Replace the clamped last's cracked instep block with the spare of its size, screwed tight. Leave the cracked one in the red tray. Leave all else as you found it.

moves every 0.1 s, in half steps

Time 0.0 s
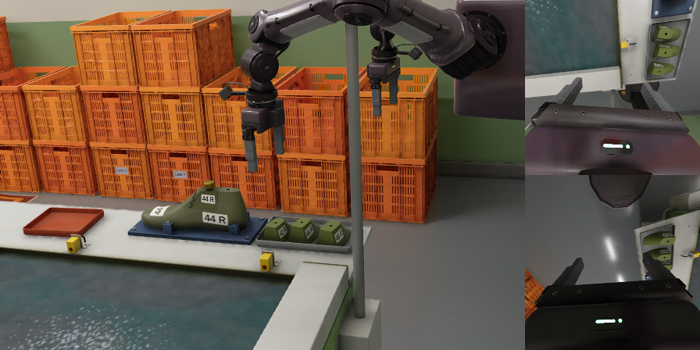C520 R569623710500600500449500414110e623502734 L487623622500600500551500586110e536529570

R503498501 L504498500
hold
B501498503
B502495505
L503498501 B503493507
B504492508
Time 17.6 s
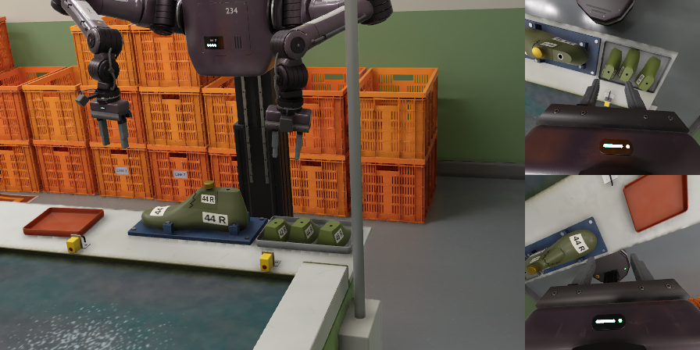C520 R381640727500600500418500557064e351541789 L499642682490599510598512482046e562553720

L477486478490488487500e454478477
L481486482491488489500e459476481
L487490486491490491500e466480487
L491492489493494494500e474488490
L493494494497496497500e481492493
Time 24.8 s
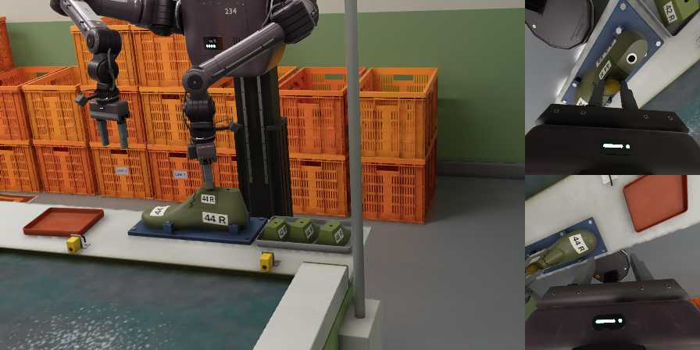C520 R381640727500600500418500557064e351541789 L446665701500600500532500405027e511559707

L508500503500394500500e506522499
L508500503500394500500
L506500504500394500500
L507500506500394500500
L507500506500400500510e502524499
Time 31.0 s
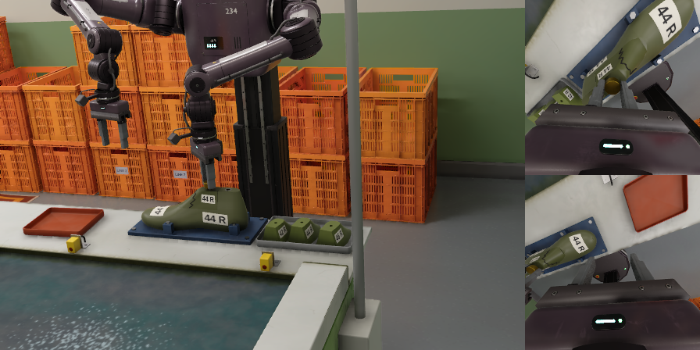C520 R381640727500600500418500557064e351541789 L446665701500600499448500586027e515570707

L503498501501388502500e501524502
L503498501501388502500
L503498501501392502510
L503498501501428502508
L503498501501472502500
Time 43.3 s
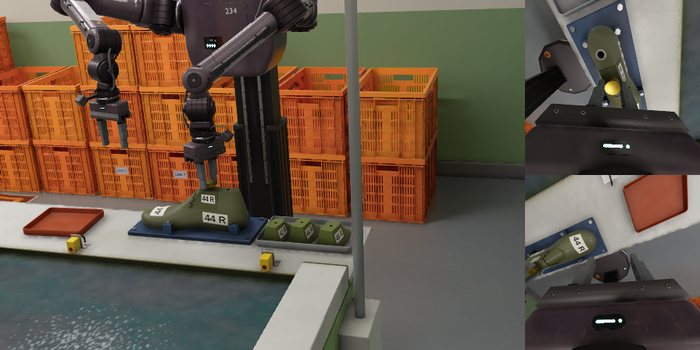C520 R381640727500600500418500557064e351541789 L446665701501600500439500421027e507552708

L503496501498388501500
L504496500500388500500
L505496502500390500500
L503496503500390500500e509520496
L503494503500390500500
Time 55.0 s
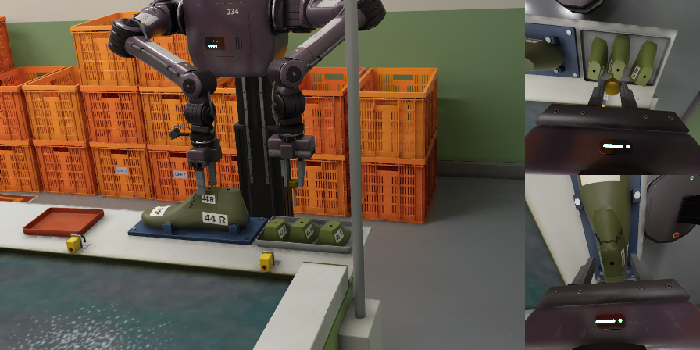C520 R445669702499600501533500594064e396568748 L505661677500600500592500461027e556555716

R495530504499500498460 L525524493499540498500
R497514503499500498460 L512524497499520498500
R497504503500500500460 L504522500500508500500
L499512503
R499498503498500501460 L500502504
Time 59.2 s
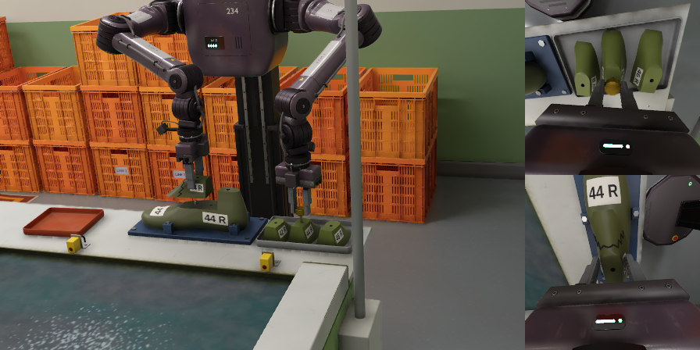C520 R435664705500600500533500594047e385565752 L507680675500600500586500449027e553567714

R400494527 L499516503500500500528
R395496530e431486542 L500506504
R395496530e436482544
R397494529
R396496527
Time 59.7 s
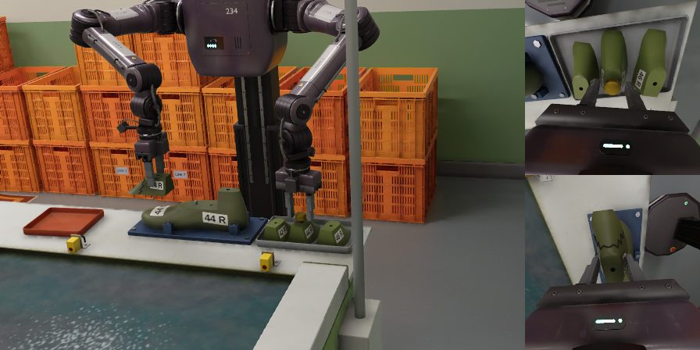C520 R407663712500600500533500594047e365561764 L507682675500600500586500449053e552568714

R394498528
R396498527 L499500503
R396502527 L501506506
R397508529500498500500e468494545 L503514507
R399514528500496500500e474498540 L504522509498502501500
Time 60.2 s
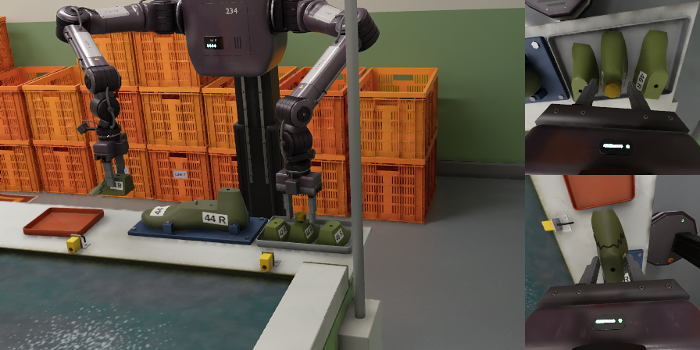C520 R377664719500600500533500595047e352559780 L507684676500600500586500449055e552569714

R398522526e480508533 L504524509
R400530527501496502500e484514527 L504522505
R402534527499494503500e489516520 L501518502500500500460
R406538525498494501500e489522518 L501510502500500500460
R414534523500494500500e495530513 L501500502498500501460
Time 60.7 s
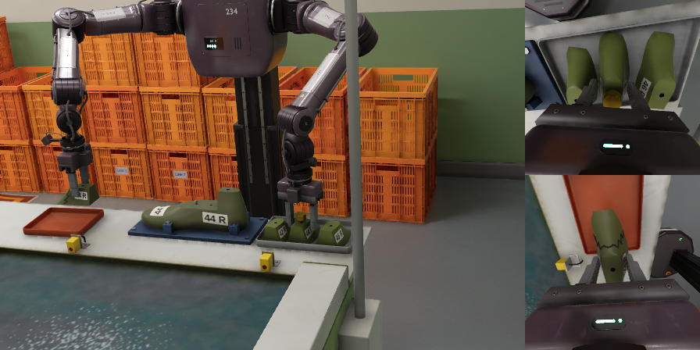C520 R349673726500600500528500596047e347563789 L507690676500600500585500448055e551572713

R437526520500496500500
R460516514 L503500503500500500460
R481504506 L503500501500500500490
L503500501500500500490
L501500502500500500490
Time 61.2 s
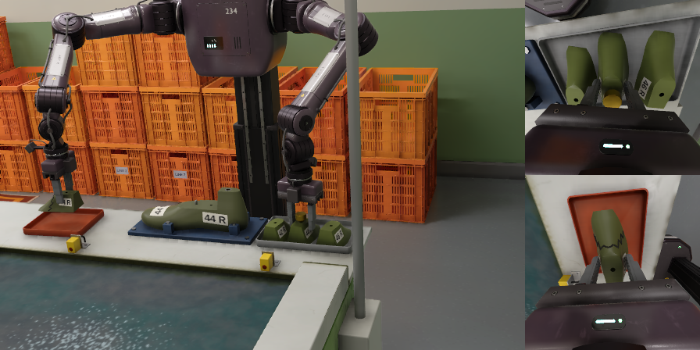C520 R339677728500600500526500596047e346566791 L507690676500600499585500448045e552572714

hold
R503498501500498500500
hold
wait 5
R503498501
R504498500
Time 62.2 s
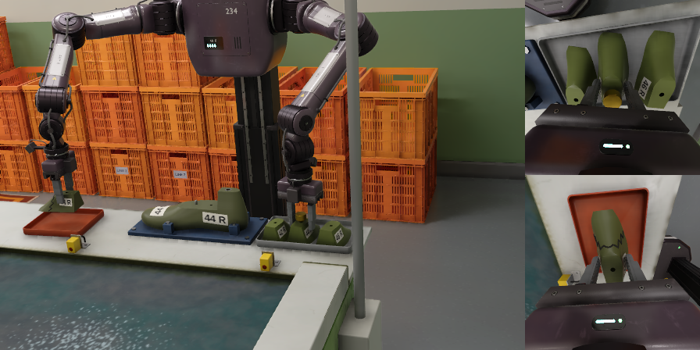C520 R339677728500600500526500597047e346566791 L507690676500600499585500448045e552572714

hold
hold
hold
R501512502 L503486503
R501526502 L503468503
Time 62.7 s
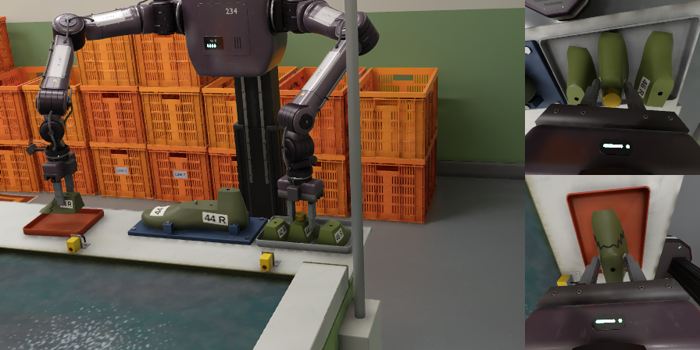C520 R339680728500600501526499597047e346567790 L507688676500600499585500448045e552571714

R503538501498502501500 L501440502
R503544501 L499414503
R502538504 L495398502500494500500
R501524502 L487396506502486499500e511454506
R501514502 L465406516502464499500
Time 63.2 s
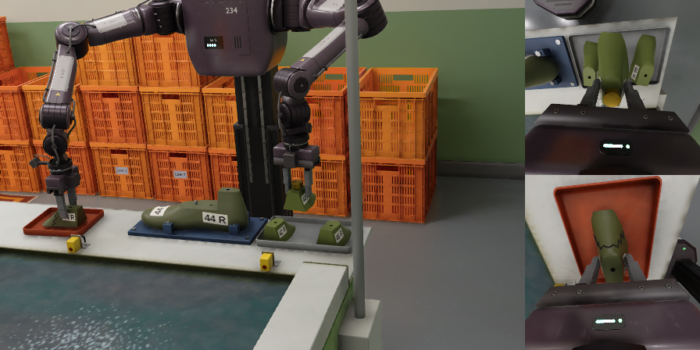C520 R340689728500600500526500596047e348572787 L505663677500600500590500456045e559561717

R499510503501500502515 L440422527500442500500
R499506503 L423442535500430500500
L412458538500426500500
L407478542502428499500e430488470
L403492542502430499500e421488470
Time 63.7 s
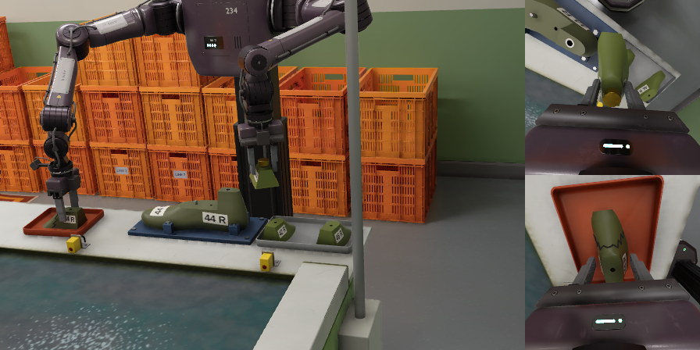C520 R340691728499600500526500596062e349573786 L482652687501600500598500520045e548557712

L403496542500430500500e416488474
L403496544500430500500e411492479
L404496541500430500500e408490485
R503496501 L404498541498430501500e406496490
R503482501 L407496542498430501500e404498497
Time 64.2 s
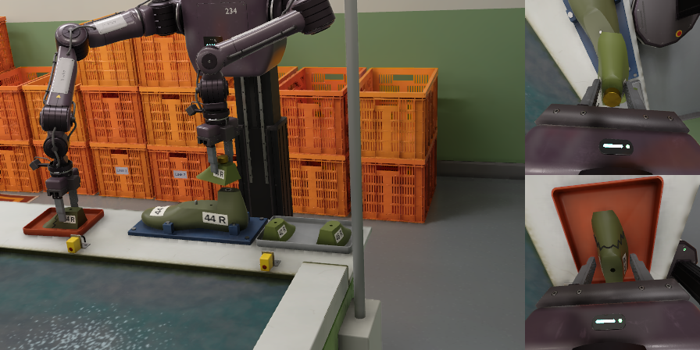C520 R340690728499600500526500596062e349573786 L454652698501600500564500577045e524555707

R503464503 L412498539501434502500e411498503
R501436508 L434508530501450502500
R500412515 L461520520500466500500
R502402528e482450543 L489530509498482501500
R499404542e480452557 L505536502
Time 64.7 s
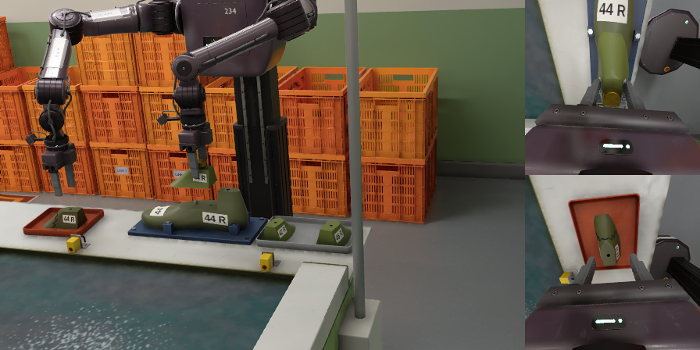C520 R339669732499600500526501596062e344563795 L441658703501600500534500594045e509558707

R498410549e484460562 L512534497
R497418547 L512530497
R497438537 L512524497
R499460522 L510520498
R501480513 L508512499
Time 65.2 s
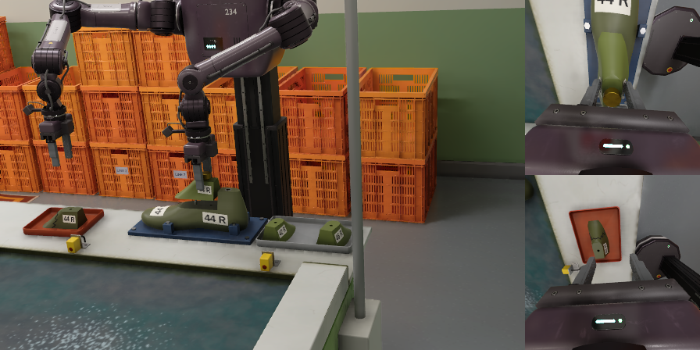C520 R338653742499600500526501596062e341556811 L443665703501600500534500594045e509563707

hold
R503498501
hold
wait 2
L505498502
hold
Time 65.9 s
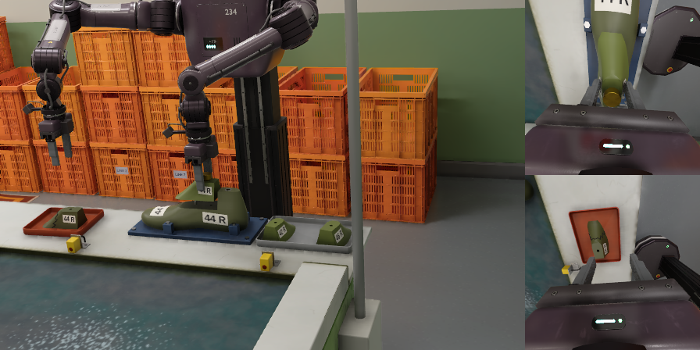C520 R338652742499600500526500596062e341556811 L444665702501600500534500594045e510563707

L504498500
hold
hold
hold
L504502500
L506506499502500499500
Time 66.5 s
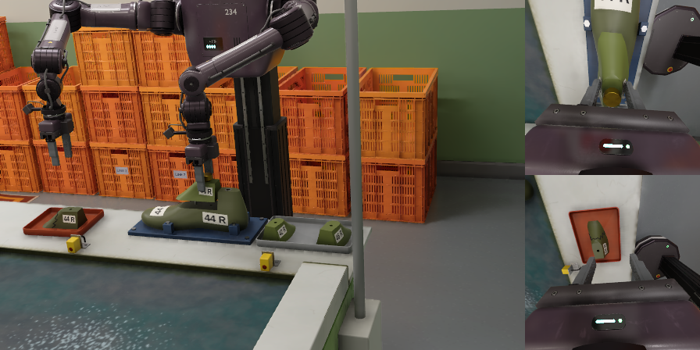C520 R338652742499600500526500596062e341556811 L444666702501600500534500594045e510563707

L508508499
L506508499
L504508500501500502500
L504506500
L504506500
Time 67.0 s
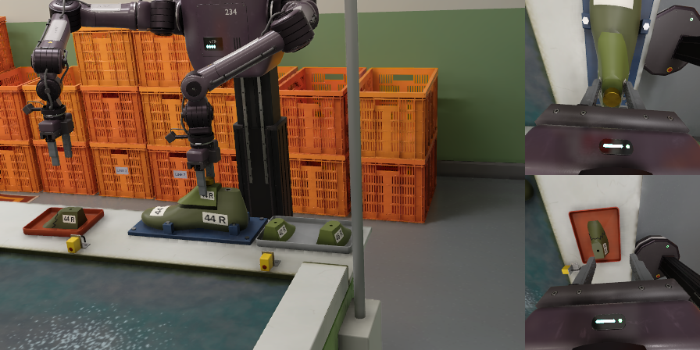C520 R338652742499600500526500596062e341556811 L445669701500600501534499594045e510565707

L503508501
L503508503
L503506503
L503506501e489500500
L503506501
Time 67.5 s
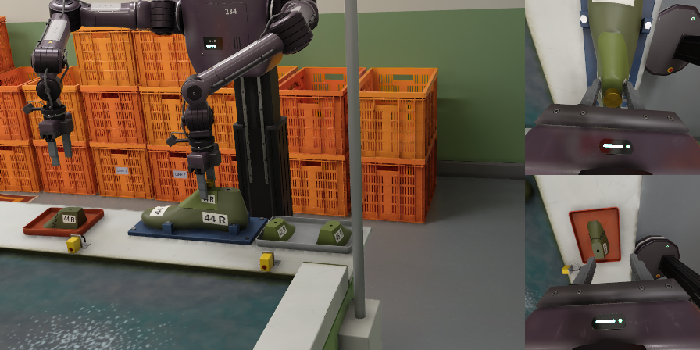C520 R338652742499600500526500596062e341556811 L445671702501600501534499594045e510566707

L501504502
hold
hold
L503500501500500500510
L503500501500500500507
hold
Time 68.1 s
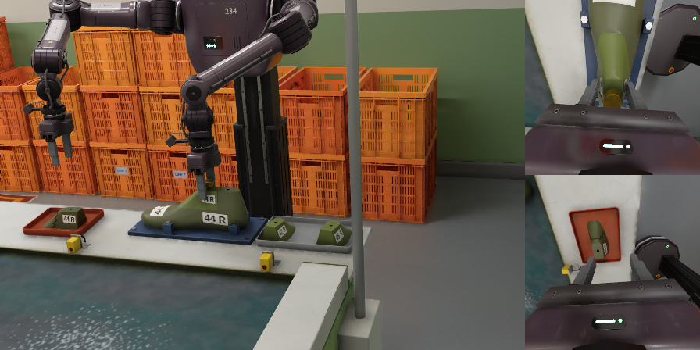C520 R338653742499600500526500596062e341556811 L445672701501600500534500594055e509566707

hold
hold
hold
hold
hold
L507482501501500502500
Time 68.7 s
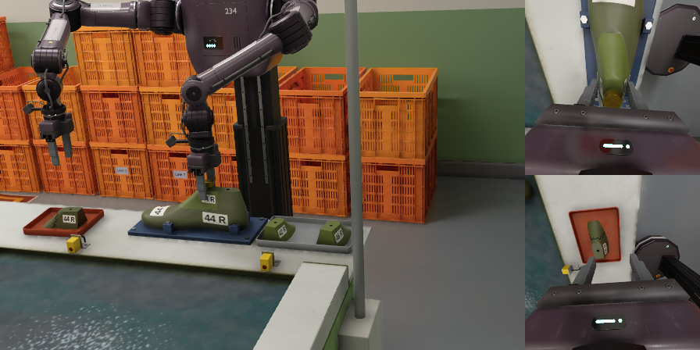C520 R338652742499600500526500596062e341556811 L445672702501600500534499594052e509566707

L512466501501496502487
L511468500498476501500
L509480500498450501500
L505490502500428500500
L503496501500414500500e500518500
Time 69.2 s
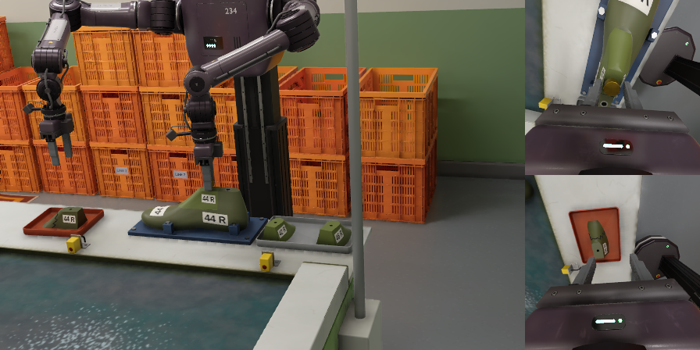C520 R338652742499600500526500596062e341556811 L447665701500600500499500600039e514566707

Re500502496 L502498499500408500500
L503496501501408502500
L503496503501408502500e504520500
L503496501500408500500
L503498501500408500500
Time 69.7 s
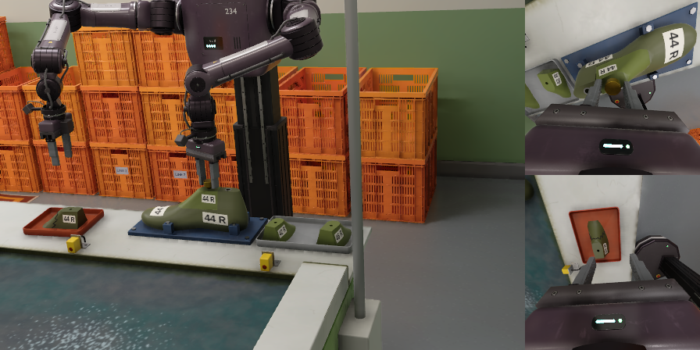C520 R338652742499600500526500596062e341556811 L447665701500600500422500563039e516571707

L503496501500410500500
L503496501500424500500
L503498501500444500461
L503500501500470500500
hold
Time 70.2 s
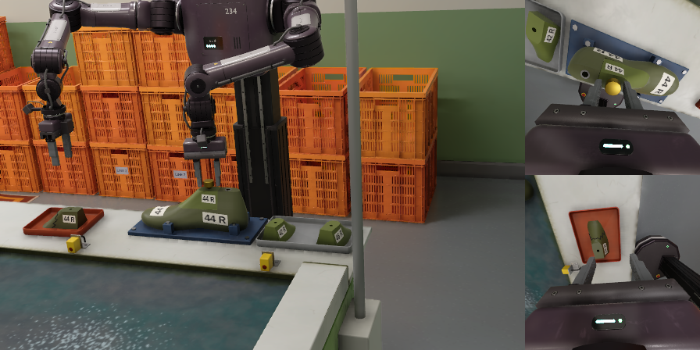C520 R338652742499600500526500596062e341556811 L447665701500600500400500506039e517576707

L502498504500502500500
L502498504500512500500e493488499
L503498503500550500500e490476498
L503500503500592500500
L503500503500610500500e488472499
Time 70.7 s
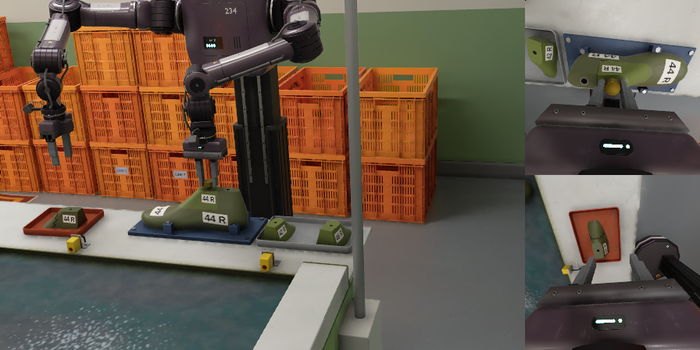C520 R338652742499600500526500596062e341556811 L446665701500600500409500542027e516572707

L503500503500612500500
L503500503500610500500
L503500503500610500500e485472500
L503500503500610500500
L505500502500610500500
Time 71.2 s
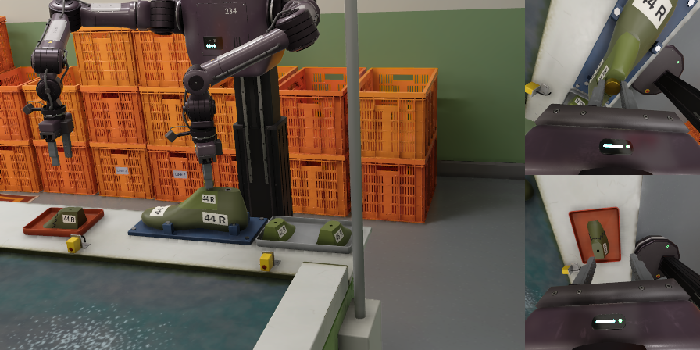C520 R338653742499600500526500596062e341556811 L446665701500600500493500600027e513564707

L505500502500610500500
L505500502500612500500
L505500502500612500500
L505500502500610500500
L505502502500610500500
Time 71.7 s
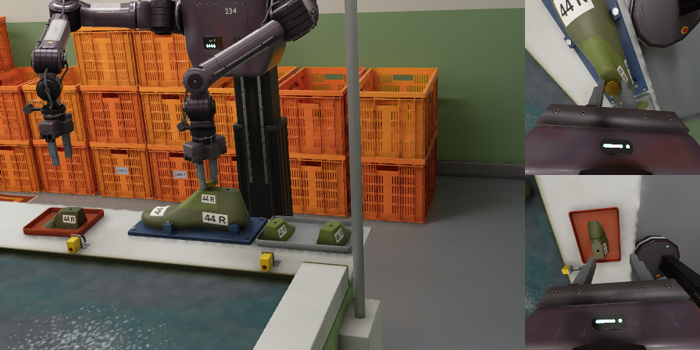C520 R338652742499600500526500596062e341556811 L446665701500600500584500554027e511557707

L504502500500610500500e475472507
L504502500500610500500
L504502500500610500500
L504502500500610500500e488498503
L503502501500610500500e496508500
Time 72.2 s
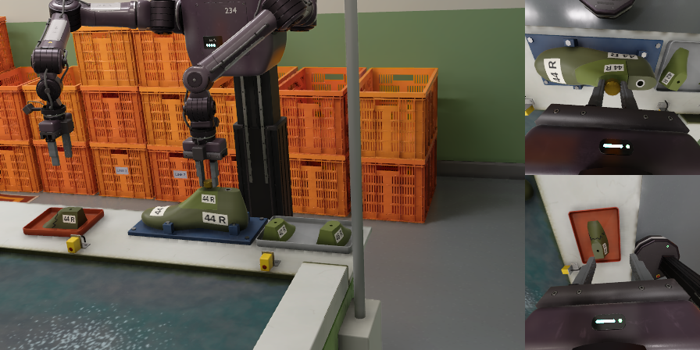C520 R338653742499600500526500596062e341556811 L446665701500600500588500453027e507551709

L503502501500610500500e496506500
L503502501500610500500e496506500
L503502501500610500500e494504501
L503502501500610500500e492500501
L503502501500610500500e496504500
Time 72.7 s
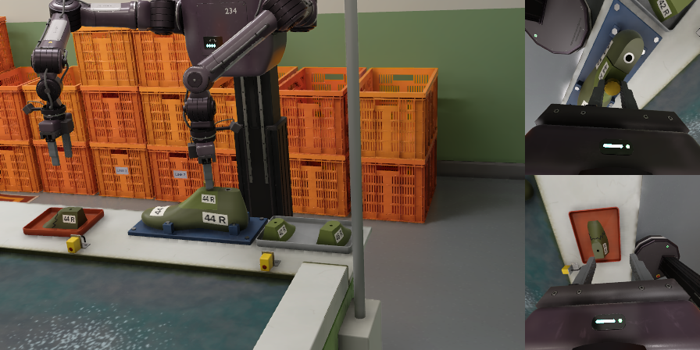C520 R338652742499600500526500596062e341556811 L447665701500600500502500400027e506550709

L503502501500612500500e497508499
L503502503500610500500e494504501
L503502503500610500500e496504500
L503502503500610500500
L503502503500610500500
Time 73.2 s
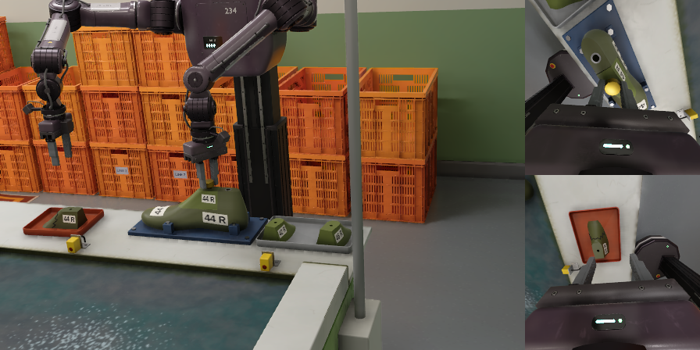C520 R338652742499600500526500596062e341556811 L446665701500600500414500449027e506549709

L503502503500602500500
L502502504500592500500e470472516
L503502503500568500510e460464523
L503502503500532500508
L503502503500508500500
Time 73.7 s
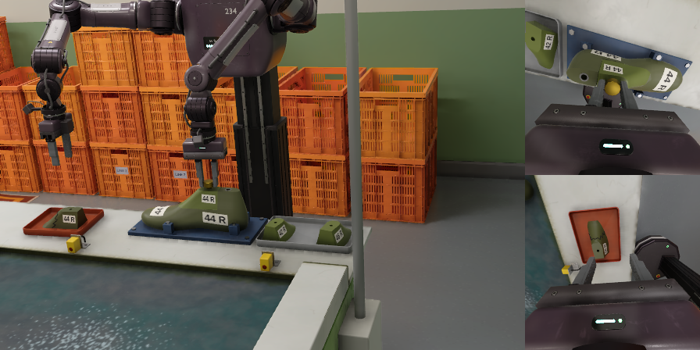C520 R338652742499600500526500596062e341556811 L446665701500600500402500518027e499541713

hold
hold
hold
hold
hold
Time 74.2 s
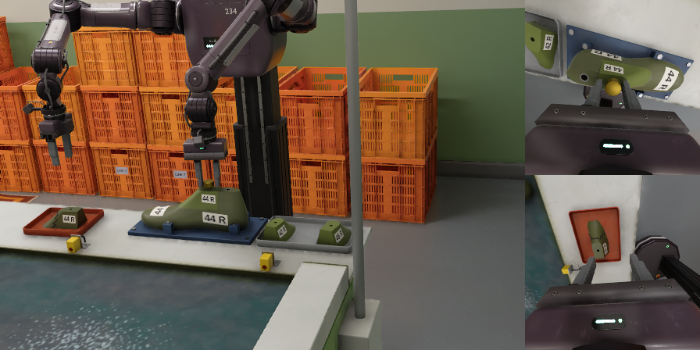C520 R338652742499600500526500596062e341556811 L447665701500600500402500518035e499541713

hold
L503498501
hold
L503498501500474500500
L503498501500430500500
L503500501500400500500e527536481
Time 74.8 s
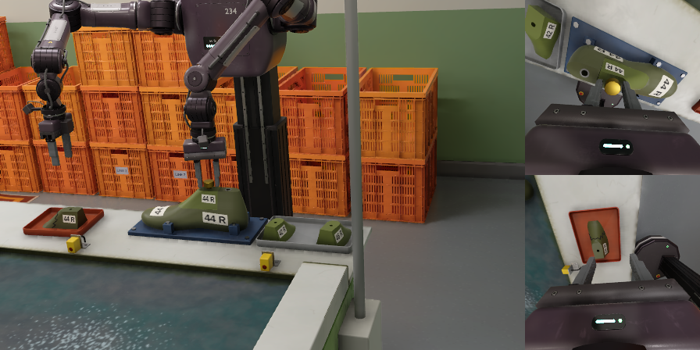C520 R338652742499600500526500596062e341556811 L446665701500600500400500493035e501543712

L503500501500390500500e532550479
L505500502500388500500
L505498502500390500500
L503498501500390500500
L503500501500390500500
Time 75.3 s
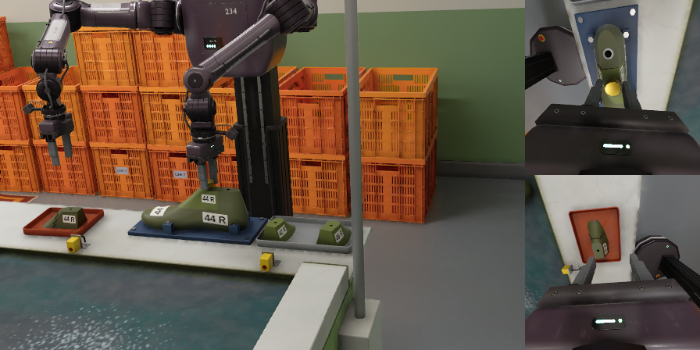C520 R338652742499600500526500596062e341556811 L447665701500600500458500409035e509554708

L502500504500390500500
L503498501500388500500
L503498501500388500500
Re501500493 L503498501500390500500e500518500
L503498501500390500500
